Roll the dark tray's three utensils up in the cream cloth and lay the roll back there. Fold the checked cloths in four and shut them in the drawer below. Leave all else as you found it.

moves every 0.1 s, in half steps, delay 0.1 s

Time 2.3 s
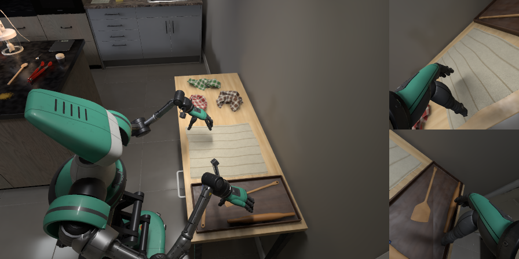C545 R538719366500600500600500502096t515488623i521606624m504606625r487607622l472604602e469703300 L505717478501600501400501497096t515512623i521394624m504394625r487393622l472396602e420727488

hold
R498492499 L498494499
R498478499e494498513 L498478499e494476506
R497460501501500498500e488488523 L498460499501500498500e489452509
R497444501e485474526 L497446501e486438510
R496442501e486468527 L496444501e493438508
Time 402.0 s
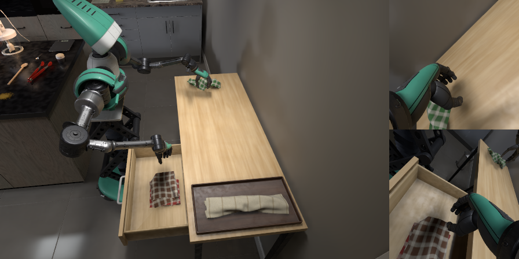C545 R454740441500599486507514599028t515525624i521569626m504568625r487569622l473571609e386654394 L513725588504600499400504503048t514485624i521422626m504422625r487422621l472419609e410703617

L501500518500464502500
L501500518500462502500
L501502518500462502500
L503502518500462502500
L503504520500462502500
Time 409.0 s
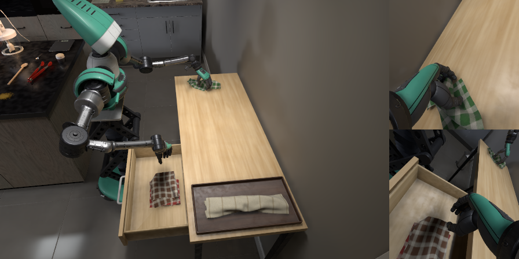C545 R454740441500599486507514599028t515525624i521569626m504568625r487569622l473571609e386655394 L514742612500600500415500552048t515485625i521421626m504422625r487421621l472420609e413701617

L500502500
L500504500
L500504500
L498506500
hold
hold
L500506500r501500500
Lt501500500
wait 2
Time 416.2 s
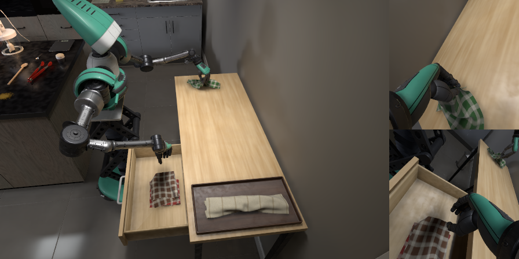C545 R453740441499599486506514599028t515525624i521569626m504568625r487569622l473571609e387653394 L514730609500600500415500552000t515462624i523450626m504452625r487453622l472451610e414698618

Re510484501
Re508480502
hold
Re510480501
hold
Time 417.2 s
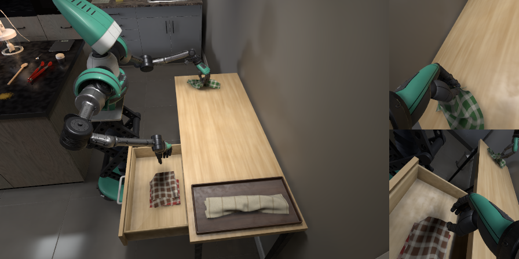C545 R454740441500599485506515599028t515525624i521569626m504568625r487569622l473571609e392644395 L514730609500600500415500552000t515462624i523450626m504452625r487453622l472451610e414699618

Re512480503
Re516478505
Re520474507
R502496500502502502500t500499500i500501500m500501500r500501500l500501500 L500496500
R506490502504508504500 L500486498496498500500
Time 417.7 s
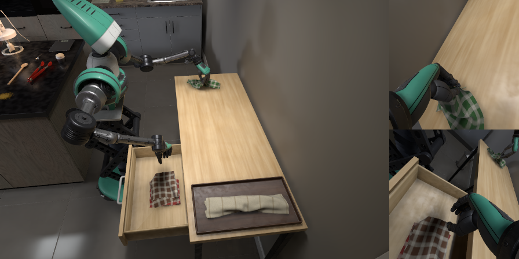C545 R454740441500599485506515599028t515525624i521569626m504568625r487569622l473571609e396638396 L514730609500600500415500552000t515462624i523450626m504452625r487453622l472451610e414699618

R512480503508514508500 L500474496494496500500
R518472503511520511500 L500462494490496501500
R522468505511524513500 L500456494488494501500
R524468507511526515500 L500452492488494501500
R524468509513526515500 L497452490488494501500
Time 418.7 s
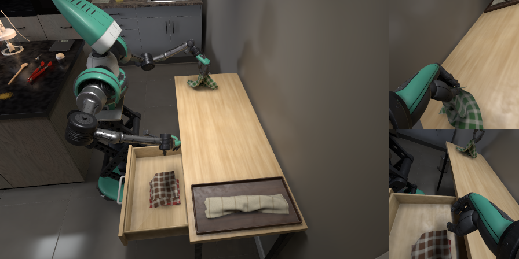C545 R462727445478597506538503592030t515525624i521570626m504569625r487570622l473571609e397640396 L514712605501599484411508545000t515462624i523450626m504452625r487453622l472451610e416696619

R523472513513526513500 L495450484488494501500
R523474513511526515500 L495450482486494501500
R523476515513526515500 L495450482486492501500
R525478515517524515500 L495450482486492501500
R523478517519522513500 L493448480486492501500
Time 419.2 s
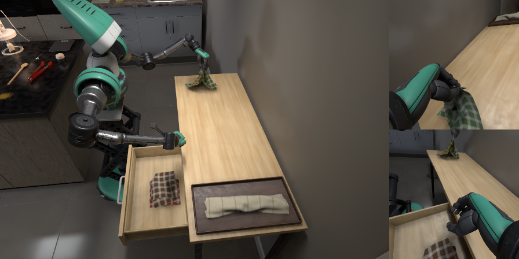C545 R468719450467591525560500580030t515525624i521570626m504569625r487570622l473571609e398642396 L513698600502596472408513537000t515462624i523450626m504452625r487453622l472451610e417695619

R523478517519520513500 L491448478486490503500
R523480519519520515500 L489446475486490501500
R525480521521520515500 L489444473486490501500
R525480523521522515500 L486444471484490501500
R523482523521522515500 L484444469484490501500
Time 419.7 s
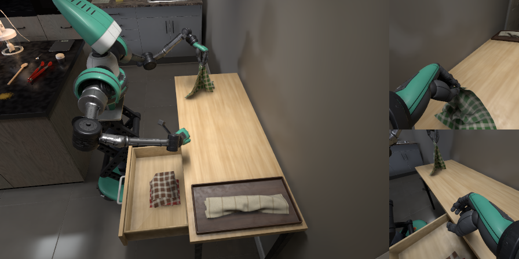C545 R473714455463582544573497568030t515525624i521570626m504569625r487570622l473571609e400647395 L511685594504592462406517529000t515462624i523450626m504452625r487453622l472451610e419694618

R523484525521520513500 L482446469484490501500
R523484527521520513500 L482446469486490501500
R522484529521520515500 L482446467486492501500
R522484529519522515500 L482448467486492501500
R522486529519522513500 L482450467484490501500
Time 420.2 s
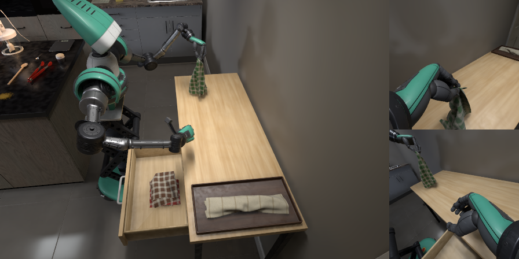C545 R479709462463567565585496553030t515525624i521570626m504569625r487570622l473571609e402652396 L507671585508586450403519517000t515462624i523450626m504452625r487453622l472451610e421694616

R520488531521520513500 L482452469484490501500
R516490529521518513500 L482456471486492501500
R513492525518516509500 L487466477490494501500
R509494524516512505500 L489474481492494500500
R509496520514510503500e494528500 L491476482492496500500
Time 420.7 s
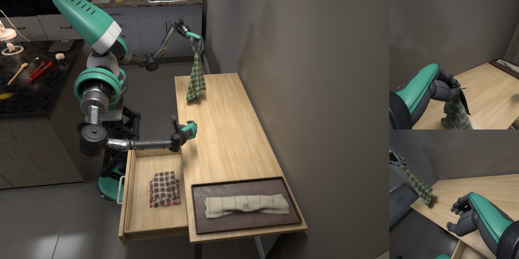C545 R485705471469548582593499536030t515525624i521570626m504569625r487570622l473571609e403655396 L503658576513579440402521507000t515462624i523450626m504452625r487453622l472451610e423694613

R509494522518514503500e488548503 L487472479492496500500
R513496527524518505500e482566505 L485466475490494501500
R516492533530522506500e476580509 L482462471488492501500
R516492535530522504500e477578513 L480462469488492501500
R512492539528518505500e481578519 L480464469488494501500
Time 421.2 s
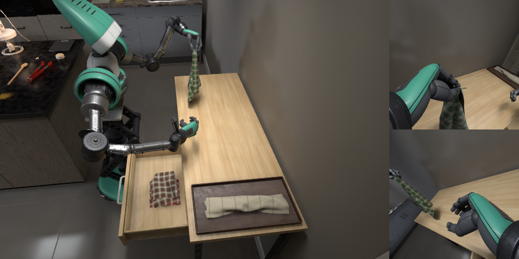C545 R488703478478531592597498524030t515525624i521570626m504569625r487570622l473571609e401667397 L500650570516574434402521500000t515462624i523450626m504452625r487453622l472451610e425693611

R512496543526518505500e481580525 L480466471488494501500
R512496543526518505500e482580531 L480468471488494501500
R510496544526518505500e482578537 L480468471488492501500
R508498536522516505500e484564535 L483476475490494501500
R505496528516512503500e487546527 L487482483494496500500
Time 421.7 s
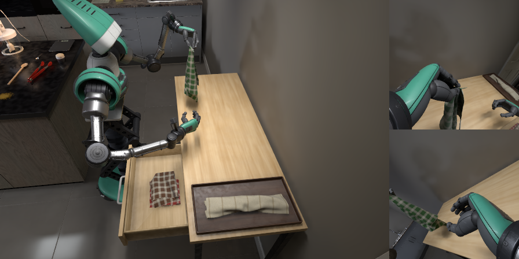C545 R491701489492507599600499508030t515525624i521570626m504569625r487570622l473571609e396687404 L495641562520566428402520491000t515462624i523450626m504452625r487453622l472451610e428692607

R503498516508506502500e493526516 L493490490496498500500
Re498512506 L498496496
hold
hold
hold
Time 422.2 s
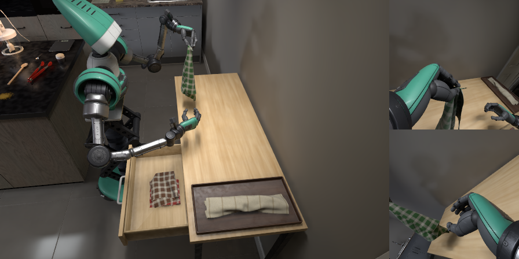C545 R492700493498500600600500502030t515525624i521570626m504569625r487570622l473571609e394694408 L493639559522564426403520489000t515462624i523450626m504452625r487453622l472451610e429692606

hold
hold
hold
hold
hold
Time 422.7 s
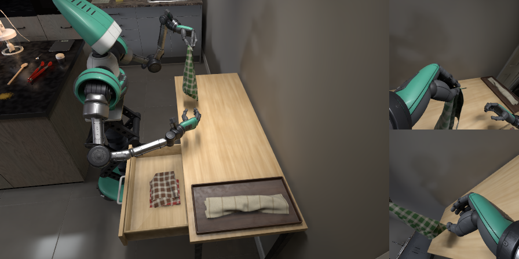C545 R492700493498500600600500502030t515525624i521570626m504569625r487570622l473571609e394694407 L493639559522564426403520489000t515462624i523450626m504452625r487453622l472451610e429692606

hold
hold
hold
hold
hold
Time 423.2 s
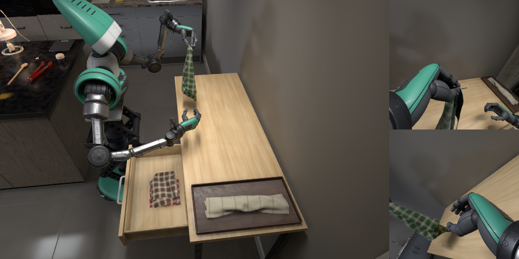C545 R492700493498500600600500502030t515525624i521570626m504569625r487570622l473571609e394694407 L493639559522564426403520489000t515462624i523450626m504452625r487453622l472451610e429692606

hold
hold
hold
hold
hold
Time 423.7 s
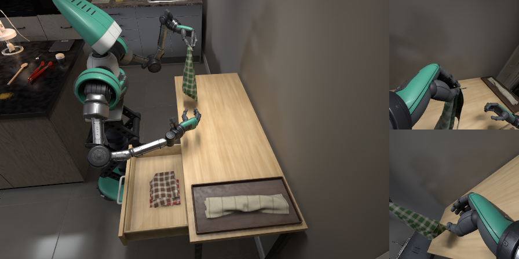C545 R492700493498500600600500502030t515525624i521570626m504569625r487570622l473571609e394694407 L493639559522564426403520489000t515462624i523450626m504452625r487453622l472451610e429692606

hold
hold
hold
hold
hold
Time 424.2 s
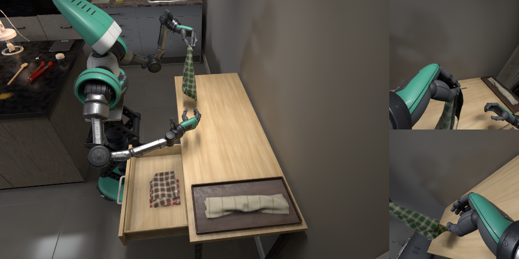C545 R492700493498500600600500502030t515525624i521570626m504569625r487570622l473571609e394694407 L493639559522564426403520489000t515462624i523450626m504452625r487453622l472451610e429692606

hold
hold
hold
hold
hold
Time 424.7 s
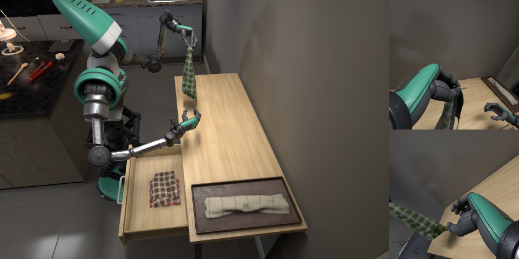C545 R492700493498500600600500502030t515525624i521570626m504569625r487570622l473571609e394694407 L493639559522564426403520489000t515462624i523450626m504452625r487453622l472451610e429692606

hold
hold
hold
hold
hold
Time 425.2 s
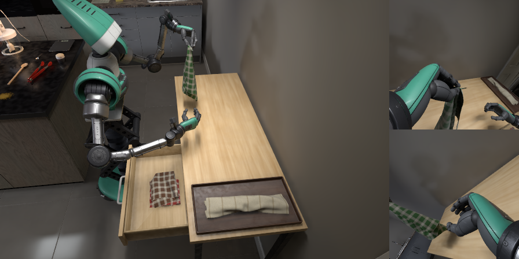C545 R492700493498500600600500502030t515525624i521570626m504569625r487570622l473571609e394694407 L493639559522564426403520489000t515462624i523450626m504452625r487453622l472451610e429692606

hold
hold
hold
R502500504t500501500i500498500r500497500l500497500 L502500500498494500500
R504500506500502500500t501506499i500496499m500499500 L504500500498488500500
R509500510t500502500i500497500m500498500l500498500e505514512 L506500500496482500500
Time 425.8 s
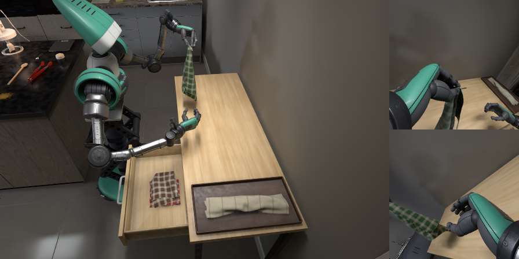C545 R493700493498500600600500502030t515525624i521569626m504569625r487569622l473571609e394694408 L494639559523563426403520487000t515462624i523450626m504452625r487453622l472451610e429692606

R511500513500504500500t500504499i500497499m500499500 L508498500494476500500
R513500515t501509498i500495499m500497499 L508500500494474500500
R513500515500504500500t500501500i500499500m500499500 L508500500494474502500
R511500515500504500500t500504500i500498500m500499500e509514512 L508500500494476502500
R511498515t499494502i500503501e507516514 L510500497494476502500
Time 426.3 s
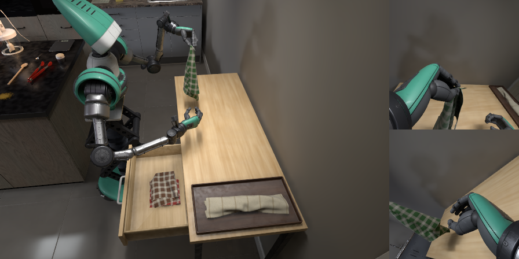C545 R495701496500500600600500500017t516533623i521563625m504566625r487567622l473569609e396696410 L496639559537560429407518467000t515462624i523450626m504452625r487453622l472451610e428693605

R511498515500504500500e509512512 L508500498494474502500
R511498515e512504507 L508498498494474502500
R509500518500504500500t500498500e512504505 L508500500494474500500
R509500518e514502503 L508500500494474500500
R509500518500504500500 L508500498494474500500
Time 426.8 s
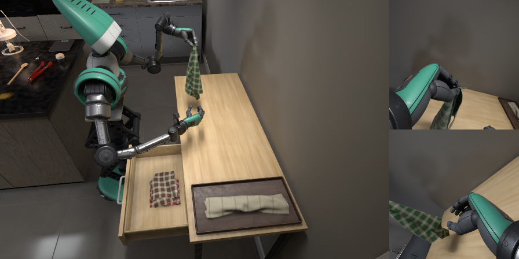C545 R498700500503500600600500497024t515527625i521566626m504567625r487567622l473569609e399699413 L499639559551557436417514446000t515462624i523450626m504452625r487453622l472451610e430693603

R509498518 L508498498496476500500
R509500518500504500500 L508500498496476500500
R509500518500504500500 L508500498494474498500
R507500520 L508500498494474498500
R507498520500504500500 L508500498494476498500
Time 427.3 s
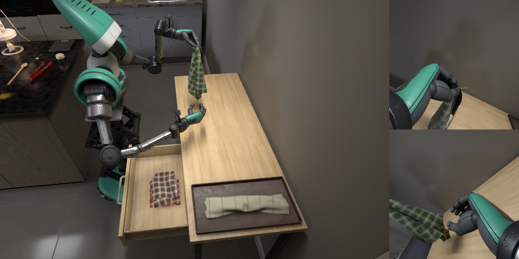C545 R501700505506499600600500494024t515527624i521566626m504567625r487567622l473569609e402700414 L502639559563554445429512430000t515462624i523450626m504452625r487453622l472451610e432692600

R507500520 L508500498494476498500
R507498520500504500500 L508500498494474496500
R507500522 L508500498494474496500
R507498522500504500500 L508500496494474498500e512484493
R507500522 L508500496494474498500e514474503
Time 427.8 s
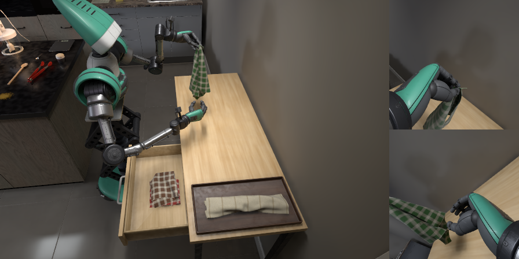C545 R502700510509499600600500491024t515527624i521566626m504567625r487567622l473569609e406700416 L504639559576550458447509415000t515462624i523450626m504452625r487453622l472451610e434691596

R505498520498504500500 L508500498496476498500e514478501
R505500516 L506502500496482498500e510488491
R503500512500502500500 L504500498496486500500
hold
L500500500500498500500
